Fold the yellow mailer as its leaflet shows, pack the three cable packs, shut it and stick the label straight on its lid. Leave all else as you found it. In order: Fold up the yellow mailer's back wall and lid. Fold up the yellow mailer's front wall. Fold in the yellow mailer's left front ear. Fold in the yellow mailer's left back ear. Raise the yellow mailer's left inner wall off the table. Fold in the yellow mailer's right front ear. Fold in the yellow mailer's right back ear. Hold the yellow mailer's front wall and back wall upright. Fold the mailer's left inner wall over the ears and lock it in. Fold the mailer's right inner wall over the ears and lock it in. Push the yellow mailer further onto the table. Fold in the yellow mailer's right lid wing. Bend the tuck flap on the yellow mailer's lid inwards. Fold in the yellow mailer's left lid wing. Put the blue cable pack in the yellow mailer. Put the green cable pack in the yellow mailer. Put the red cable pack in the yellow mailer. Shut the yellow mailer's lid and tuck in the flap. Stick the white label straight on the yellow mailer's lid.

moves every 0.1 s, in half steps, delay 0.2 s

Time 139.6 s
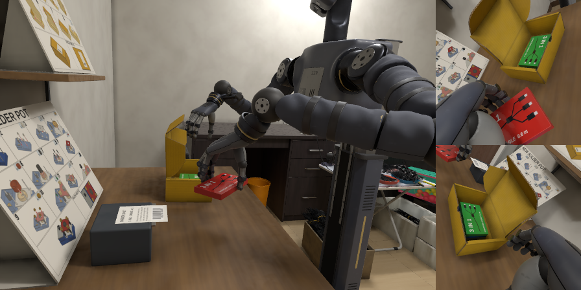C513 R491551519490599488439484423081t515499625i521594626m504595625r487595622l473594607e551535605 L509558414500600500583500445071t515495624i521410625m504409626r488410622l473415610e593519357

R422462475513492511500 L489498585500466500500
R419460471515492511500 L487500587500464500500
R417460470515492511500 L485500588500464500500
R437468478510494510500 L483500588500466500500
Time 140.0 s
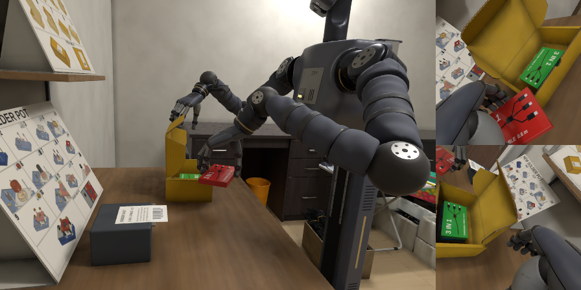C513 R475542517483598491449483416081t515499625i521594626m504595625r487595622l473594607e536533598 L508558433500600500595500468071t515495624i521410625m504409626r488410622l473415610e579534368

R473484490 L481498587500468500500
L474500584498472500500
R502500501 L460500577498480500500
L444502566500488500500
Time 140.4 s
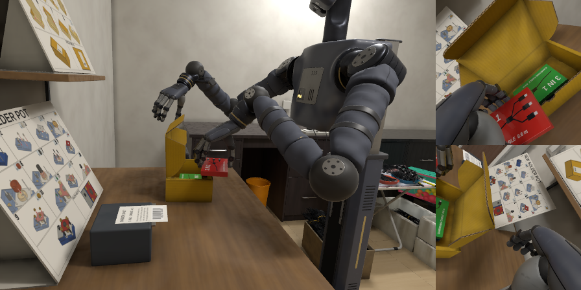C513 R460535512477597499454488412081t515499625i521594626m504595625r487595622l473594607e523530588 L503558455500600501600500498071t515495624i521410625m504409626r488410622l473415610e562545389

L429506557
L440504543
L473502518
L495500503
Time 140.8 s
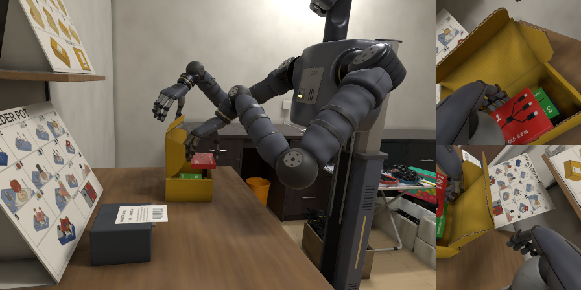C513 R460535512476597499454488412081t515499625i521594626m504595625r487595622l473594607e523530588 L493559469500600500600500509071t515495624i521410625m504409626r488410622l473414610e549546407

L501500498
hold
hold
hold
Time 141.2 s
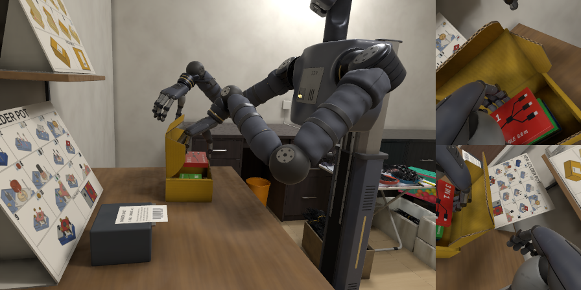C513 R460535512476597499454488412081t515499625i521594626m504595625r487595622l473594607e524530588 L488559473500600500600500508071t515495624i521410625m504409626r488410622l473414610e547545410

R500502502
hold
hold
hold
